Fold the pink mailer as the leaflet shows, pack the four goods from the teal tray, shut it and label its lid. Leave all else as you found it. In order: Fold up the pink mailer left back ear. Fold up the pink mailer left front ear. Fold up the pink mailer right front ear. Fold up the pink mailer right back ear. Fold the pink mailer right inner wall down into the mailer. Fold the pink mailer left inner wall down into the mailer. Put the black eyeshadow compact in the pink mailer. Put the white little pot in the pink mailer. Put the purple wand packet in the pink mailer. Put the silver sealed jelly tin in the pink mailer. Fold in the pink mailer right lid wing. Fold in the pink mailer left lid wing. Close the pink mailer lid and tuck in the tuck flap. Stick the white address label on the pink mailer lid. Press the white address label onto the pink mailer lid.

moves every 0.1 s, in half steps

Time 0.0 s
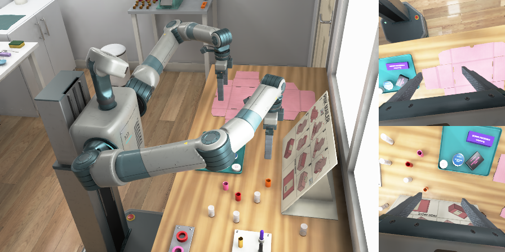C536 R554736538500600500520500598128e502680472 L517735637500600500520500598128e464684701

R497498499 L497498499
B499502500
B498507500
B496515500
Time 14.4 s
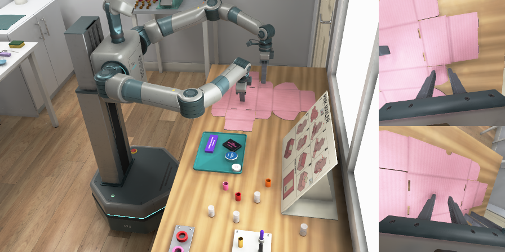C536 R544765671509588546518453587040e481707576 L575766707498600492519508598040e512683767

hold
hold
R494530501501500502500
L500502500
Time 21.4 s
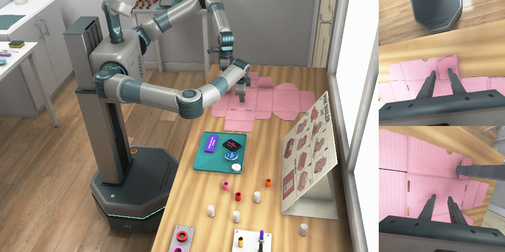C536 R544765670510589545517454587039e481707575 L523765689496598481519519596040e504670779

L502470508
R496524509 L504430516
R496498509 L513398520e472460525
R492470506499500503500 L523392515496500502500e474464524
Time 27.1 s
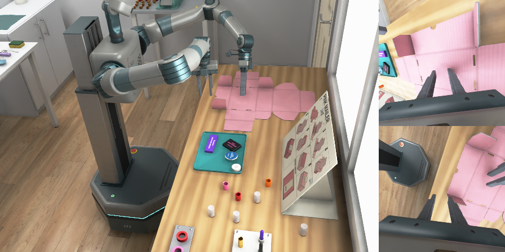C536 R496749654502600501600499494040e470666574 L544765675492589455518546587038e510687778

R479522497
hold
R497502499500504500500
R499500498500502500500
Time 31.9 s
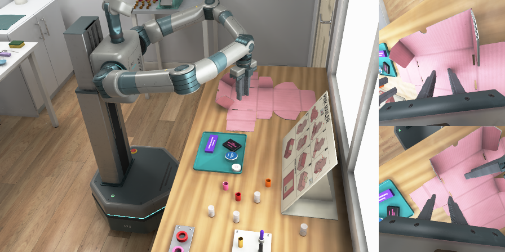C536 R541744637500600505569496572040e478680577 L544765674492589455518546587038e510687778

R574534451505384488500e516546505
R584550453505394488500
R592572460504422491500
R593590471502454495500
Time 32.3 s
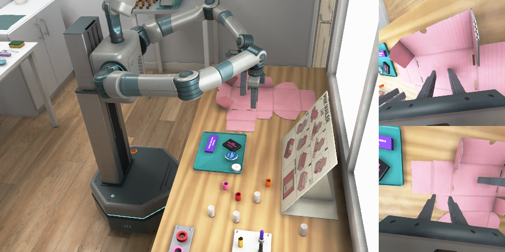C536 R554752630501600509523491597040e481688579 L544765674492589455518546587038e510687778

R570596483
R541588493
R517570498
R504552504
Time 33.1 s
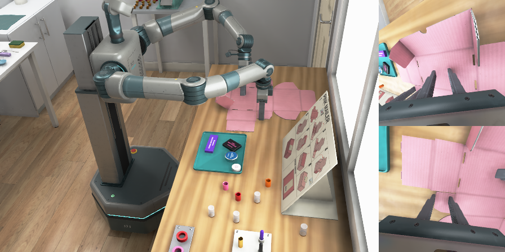C536 R562768631501600507518493598043e486698586 L544765674493589455519546587038e510687778

R502490517
R502480517
R501466520510498497500
R501458524516498496500
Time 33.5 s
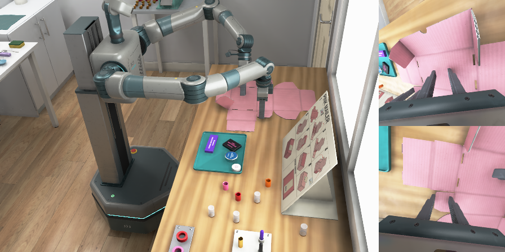C536 R562765632501600508517492598043e486697587 L544765675492589455518546587038e510686778

R504448534527500495507
R506442546533500494500
R510446569536500495500
R513456588533500494500
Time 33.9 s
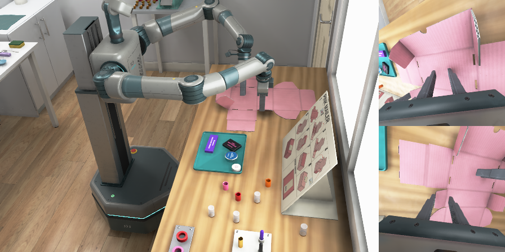C536 R563755636504598521517479596044e485696584 L544765675493589455518545587039e510686778

R515486605523500497500
R518522610511500499500
R514564594498500501500
R510596569490500503500
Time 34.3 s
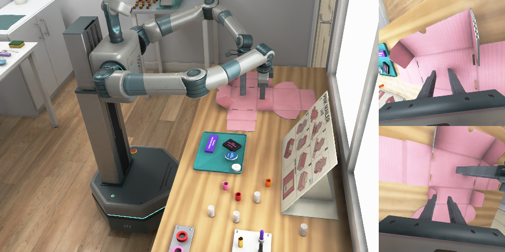C536 R565754653504597525516475595040e488695593 L544765675493589454518546587037e510687778

R505606531486500503500
R505566513489500501500
R498532505
R497510499496500500500
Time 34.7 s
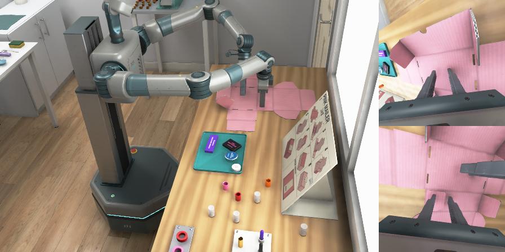C536 R566766655503598519517480597040e490701599 L544765675492589455518546587038e510687778

R498472492
R495434482498502501500
R499400467496510500500e492438497
R504390455494526501500e488428499
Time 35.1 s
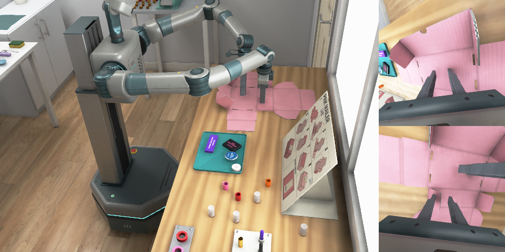C536 R566756652504598517519482596040e490696598 L544765675492589455518546587038e510686778

R518416451494554501500
R532448457496582502500
R542478463498604501500
R548490467500614500500
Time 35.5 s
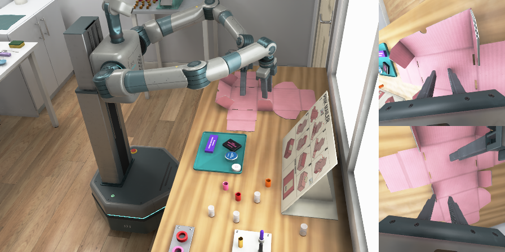C536 R571748646509599512558485580040e489688599 L544765675492589455518546587038e510687778

R549496468500616500500
R549496468500616500500
R547496469500616500500
R546500468499616498500
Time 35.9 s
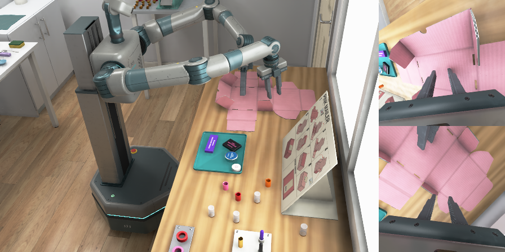C536 R579747641514599505594485530040e490687605 L544765675492589455518546587038e510687778

R545518470499604498500
R543534474499586498500
R531534482499558498500
hold
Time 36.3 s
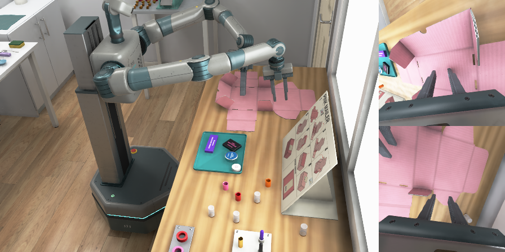C536 R585751638515599498598485486040e492690616 L544765675492589455518546587037e510687778

hold
R500502496
hold
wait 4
R496502497
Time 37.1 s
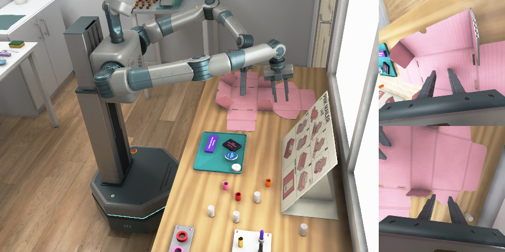C536 R586752637516599497597484483040e493691618 L544765675492589455518546587038e510687778

hold
hold
hold
R489520501500500500460 L491528496
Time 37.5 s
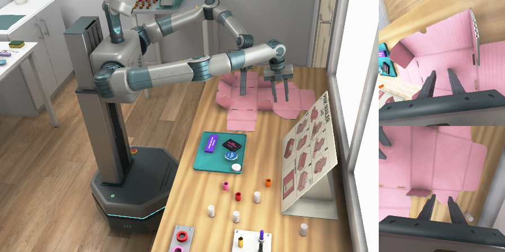C536 R585752637516599497597484483039e493691617 L544765675492589455518546587038e510687778

R479540502 L493528495
R471556504502498499500
R466554504
R464534505
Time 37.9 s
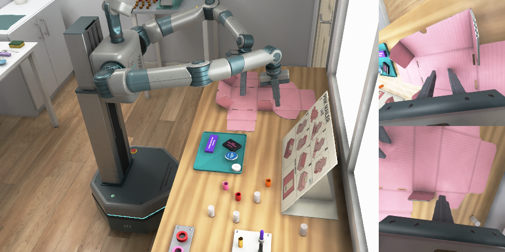C536 R581759638516599497597484484000e492692609 L544765675492589455518546587038e510687778

R464510505
R462484504499500494500
R462464504496500484500
R451452505496500475500
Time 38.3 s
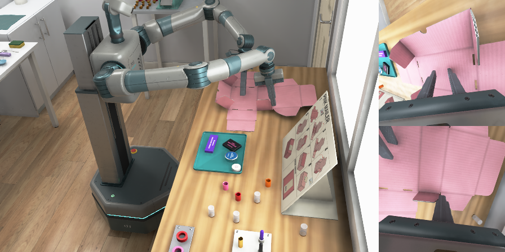C536 R577757639522598496596478484000e489689600 L544765675491589455518546587038e510687778

R437450509495500469500e453432412
R424452514495500464500
R414458517494500462500
R407474520494498462500
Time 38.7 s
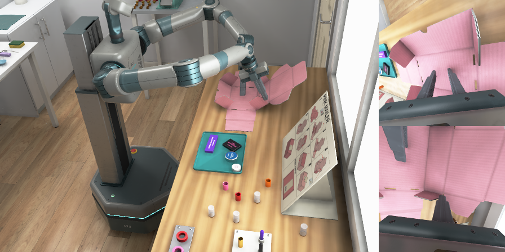C536 R566749640542590492589457485000e481677586 L544765675491589455518546587038e510687778

R408492522495498464500
R422508519498498474500
R439524517
R454540510
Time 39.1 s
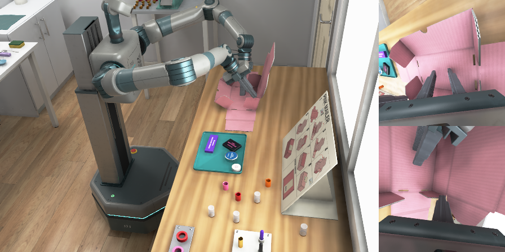C536 R554747643556582490581443486000e475672578 L544765675491589455519546587038e510687777

R462554508 L496520497
R473554505 L494484501e496492506
L493442508e488468515
L487400527e476448532
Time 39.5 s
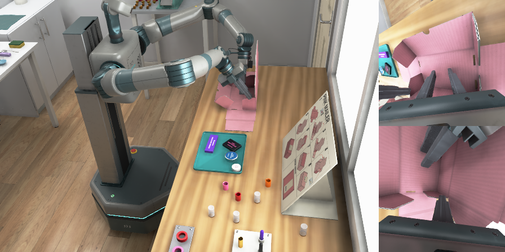C536 R550749644557582491581442486000e475672577 L543761675491589455518546587040e509686778

L487376545e466440548
L487402540
L493444526
hold
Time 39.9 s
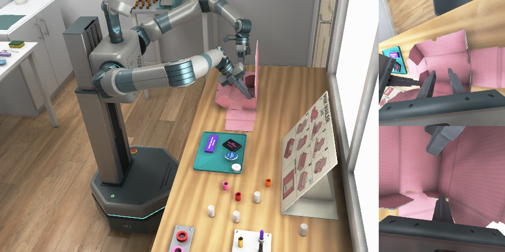C536 R550749644557582491580442486000e475672577 L541747681491588454518547587040e505678784

hold
hold
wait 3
L502502499
L504504500
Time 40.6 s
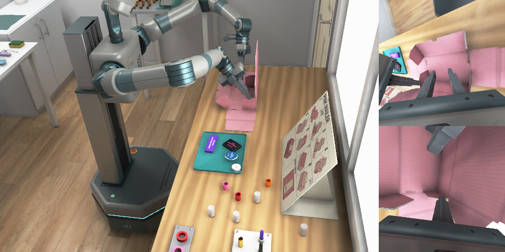C536 R550749644557582491580442486000e475672577 L541746681491588454518547587040e505678784

hold
hold
hold
L496482527512520485540
L489464553525542469540
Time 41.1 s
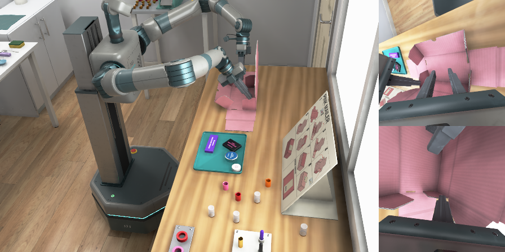C536 R550749644557582491580442486000e475672577 L541747682491589455520545587050e505678784

L481452568533562459540
L474458569538570456540e472434503
L471468557539574458540
L465478547540576460513
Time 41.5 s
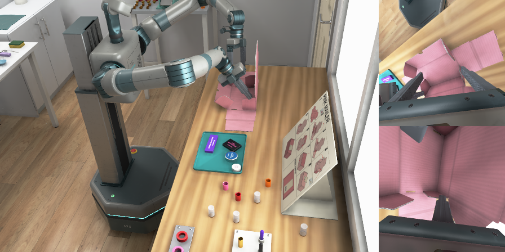C536 R550749644557582491580442486000e475672577 L538740692501597474558521579123e501668786

L462490535539578462500
L458496528538578465500e487458480
L457502522539580467500e488460477
L457510517539578467500e491464473
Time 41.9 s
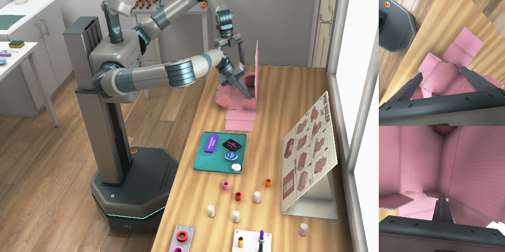C536 R550749644557582491580442486000e475672577 L531738697514599492587492549127e498661783

L462532513537572470500e500480473
L469556509530562476500e509498473
L482584505521542485500e521520476
L496596502e528538479
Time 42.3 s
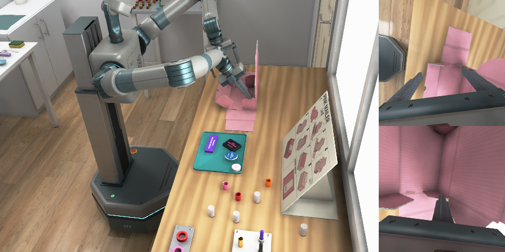C536 R550749644557582491580442486000e475673577 L526745699528596502595472513127e499659779

L521574498504510503500e527542486
L544540493500502509500e521534492
L554504491497500513500e512520494
L552484492498500514500
